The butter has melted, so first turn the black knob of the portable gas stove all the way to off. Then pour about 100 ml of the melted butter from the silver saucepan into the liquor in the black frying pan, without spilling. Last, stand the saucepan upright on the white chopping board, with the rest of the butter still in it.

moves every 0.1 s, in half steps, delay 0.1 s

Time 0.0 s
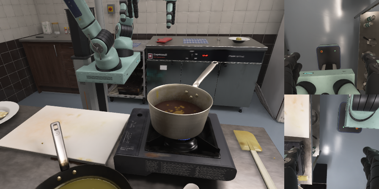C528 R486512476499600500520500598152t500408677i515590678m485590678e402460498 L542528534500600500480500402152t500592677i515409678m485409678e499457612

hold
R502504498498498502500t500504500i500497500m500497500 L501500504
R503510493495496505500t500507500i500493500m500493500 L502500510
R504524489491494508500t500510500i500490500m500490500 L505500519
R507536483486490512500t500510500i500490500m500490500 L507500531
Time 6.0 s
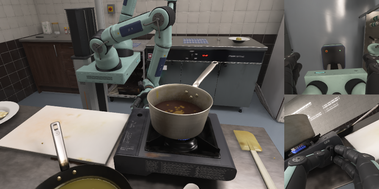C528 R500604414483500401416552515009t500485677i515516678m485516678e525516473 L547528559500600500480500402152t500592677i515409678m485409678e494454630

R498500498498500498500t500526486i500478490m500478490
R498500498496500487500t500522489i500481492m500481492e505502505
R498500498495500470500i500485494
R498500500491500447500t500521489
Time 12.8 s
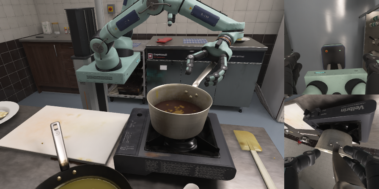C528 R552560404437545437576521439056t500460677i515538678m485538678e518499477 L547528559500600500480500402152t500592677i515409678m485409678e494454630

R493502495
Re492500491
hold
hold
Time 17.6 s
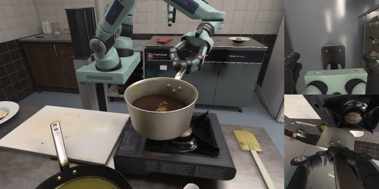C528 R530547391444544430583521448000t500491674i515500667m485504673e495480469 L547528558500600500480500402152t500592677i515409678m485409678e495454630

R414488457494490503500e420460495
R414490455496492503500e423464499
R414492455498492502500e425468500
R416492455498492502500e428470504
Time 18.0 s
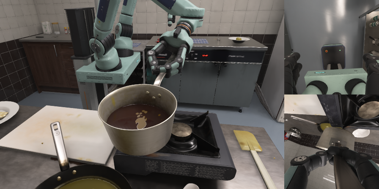C528 R511547381451550428587522456000t500491674i515500667m485504673e476471466 L547528559500600500480500402152t500592677i515409678m485409678e494454630

R420492456500492500500e432476507
R426492455500492498500e439478510
R432492456500492498500e447482511
R436490458500494500500e457486509
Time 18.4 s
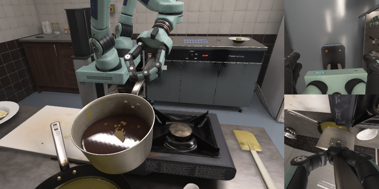C528 R495547370458558430591521463000t500491674i515500667m485504673e461466467 L547528559500600500480500402152t500592677i515409678m485409678e494454630

R443488463502496500500e467490507
R450488466502496498500e472492505
R458488468502496498500e478496504
R465484471502498498500e486498500
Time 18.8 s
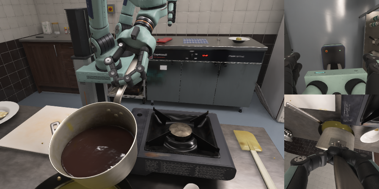C528 R483547362463566435593521469000t500491674i515500667m485504673e454464467 L547528559500600500480500402152t500592677i515409678m485409678e494454630

R473482474502498498500e491500497
R478480479502500498500e493500497
R483478483500500500500e497502496
R488478486500500500500e499502496
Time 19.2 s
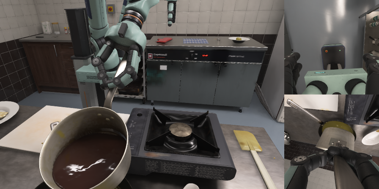C528 R478546356466574442594520472000t500491674i515500667m485504673e452465466 L547528559500600500480500402152t500592677i515409678m485409678e494454630

R492478489498500498500e499502496
R495480493496500499500e500500498
R497480496494500499500
R498484498492500499500
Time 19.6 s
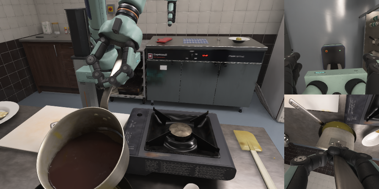C528 R477544354469578447594519473000t500491674i515500667m485504673e452466464 L547528559500600500480500402152t500592677i515409678m485409678e494454630

R498486500490500500500
hold
R500488502490500502500
hold
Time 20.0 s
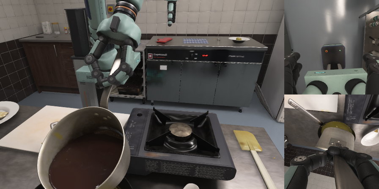C528 R477543353470579447595518473000t500491674i515500667m485504673e451466464 L547528559500600500480500402152t500592677i515409678m485409678e494454630

R500490502
hold
hold
R499486504
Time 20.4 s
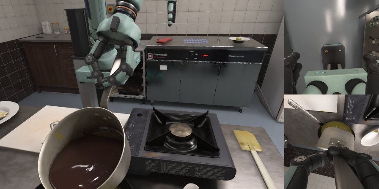C528 R477543353470580447595517473000t500491674i515500667m485504673e451466464 L547528559500600500480500402152t500592677i515409678m485409678e494454630

hold
R499486504
hold
hold
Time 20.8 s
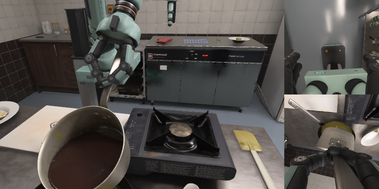C528 R476543353470580447595517473000t500491674i515500667m485504673e451466464 L547528559500600500480500402152t500592677i515409678m485409678e494454630

hold
hold
hold
hold
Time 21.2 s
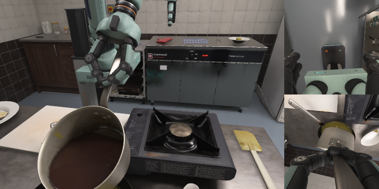C528 R477543353470580447595517473000t500491674i515500667m485504673e451466464 L547528559500600500480500402152t500592677i515409678m485409678e494454630

hold
hold
hold
R500488502
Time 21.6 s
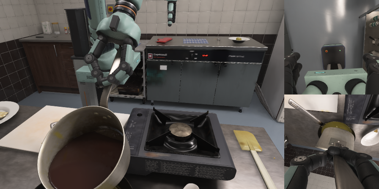C528 R476543353470580447595517473000t500491674i515500667m485504673e451466464 L547528559500600500480500402152t500592677i515409678m485409678e494454630

R500488500492500501500
R498486498494500501500
R498484498494500501500
R497482496494500501500
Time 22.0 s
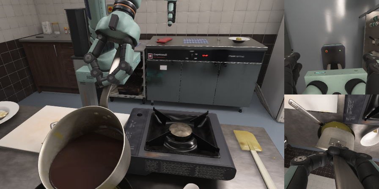C528 R476542353471581449595517474000t500491674i515500667m485504673e451466464 L547528559500600500480500402152t500592677i515409678m485409678e494454630

R497480494496500501500
R495480493498502500500
R494480491498502500500
R494480491498500500500
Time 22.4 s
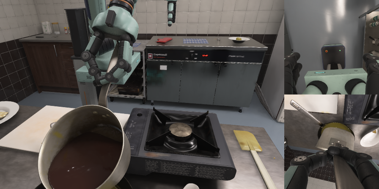C528 R476540351472584453595517474000t500491674i515500667m485504673e452467462 L547528559500600500480500402152t500592677i515409678m485409678e494454630

R497478492496500499500
R495480495496500499500
R495480493496500501500
R497482492496500501500
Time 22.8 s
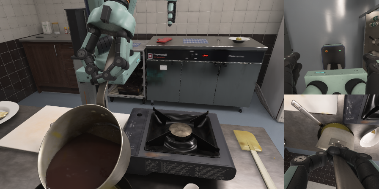C528 R475538349475586457596516475000t500491674i515500667m485504673e452469460 L547528559500600500480500402152t500592677i515409678m485409678e494454630

R497482494496500501500
R498482498
R498484498494500501500
hold
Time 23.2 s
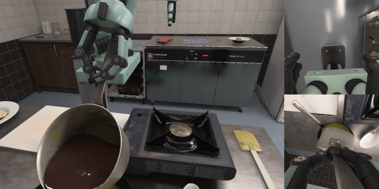C528 R474537348476588459596516476000t500491674i515500667m485504673e453471457 L547528559500600500480500402152t500592677i515409678m485409678e494454630

R500488500
hold
hold
hold
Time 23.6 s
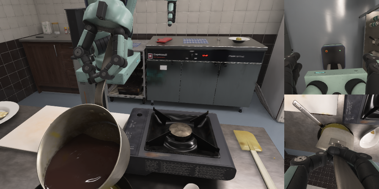C528 R474537347476588460596515476000t500491674i515500667m485504673e453472457 L547528559500600500480500402152t500592677i515409678m485409678e494454630

hold
hold
hold
R498488502
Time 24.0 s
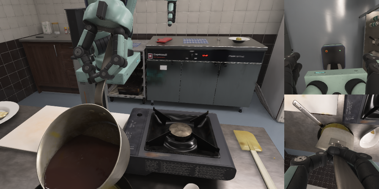C528 R474537347476588460596515476000t500491674i515500667m485504673e453471457 L547528559500600500480500402152t500592677i515409678m485409678e494454630

hold
hold
R500490502494502503500
hold
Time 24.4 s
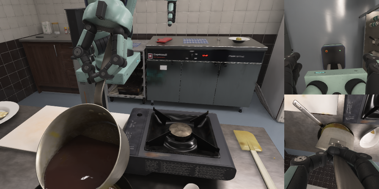C528 R474537347476588460596515476000t500491674i515500667m485504673e453471457 L547528559500600500480500402152t500592677i515409678m485409678e494454630

R500488502492500501500
hold
hold
hold
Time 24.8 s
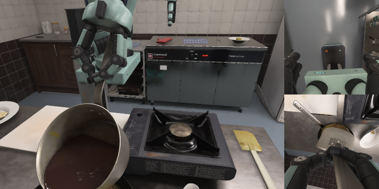C528 R474537347476589460596515476000t500491674i515500666m485504673e454472456 L547528559500600500480500402152t500592677i515409678m485409678e494454630

hold
R501490504
R501490504
R503492506490500504500
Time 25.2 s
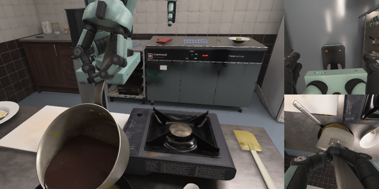C528 R474537348476589460596515476000t500491674i515500666m485504673e453472457 L547528559500600500480500402152t500592677i515409678m485409678e494454630

R503496508488500504500
R504498512487500504500
R505500515485500505500
R507504517483500507500
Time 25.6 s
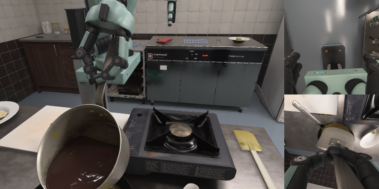C528 R475538349475587458596516475000t500491674i515500666m485504673e453470458 L547528559500600500480500402152t500592677i515409678m485409678e494454630

R507506519481500507500
R507506519479502508500
R508506521479502508500
R508506521477500510500
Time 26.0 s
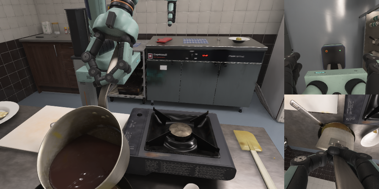C528 R476541352471582451595517473000t500491674i515500666m485504673e452467462 L547528559500600500480500402152t500592677i515409678m485409678e494454630

R508510523477500510500
R508508521477500508500
R509506521477500508500
R507506519475500510500
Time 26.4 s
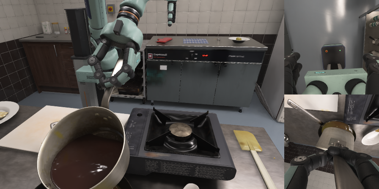C528 R477545356468575442594518472000t500491674i515500667m485504673e451465466 L547528559500600500480500402152t500592677i515409678m485409678e494454630

R507506519475500510500
R507504517475500510500
R507500515475500510500
R504498513477502510500
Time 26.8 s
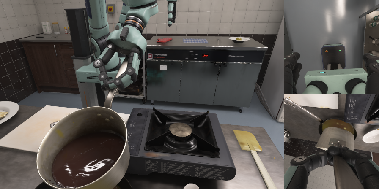C528 R479548359465567434593520470000t500491674i515500667m485504673e451464467 L547528559500600500480500402152t500592677i515409678m485409678e494454630

R504496510481502507500
R501496508483500507500
hold
R499494504
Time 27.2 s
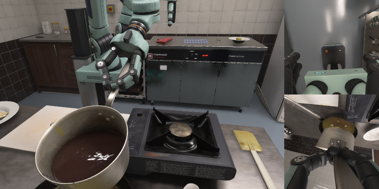C528 R480548360463561430593520469000t500491674i515500666m485504673e452464468 L547528559500600500480500402152t500592677i515409678m485409678e494454630

R498492502488502504500
hold
R500490502487500504500
hold
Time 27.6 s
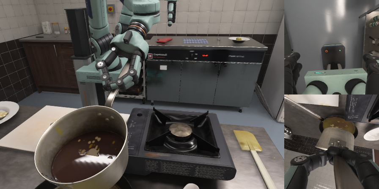C528 R479549360463561430593520468000t500491674i515500666m485504673e452464468 L547528559500600500480500402152t500592677i515409678m485409678e494454630

R501492504
hold
hold
hold
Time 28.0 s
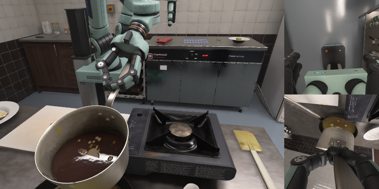C528 R480549360463560429593520469000t500491674i515500666m485504673e452464468 L547528559500600500480500402152t500592677i515409678m485409678e494454630

hold
hold
hold
hold
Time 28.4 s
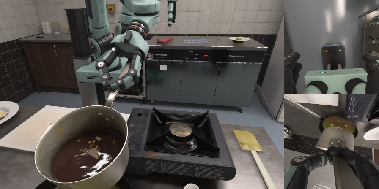C528 R480549360463560429593520468000t500491674i515500666m485504673e452464468 L547528559500600500480500402152t500592677i515409678m485409678e494454630

hold
R499492508
R499494516487502504500
R501494530483504507500
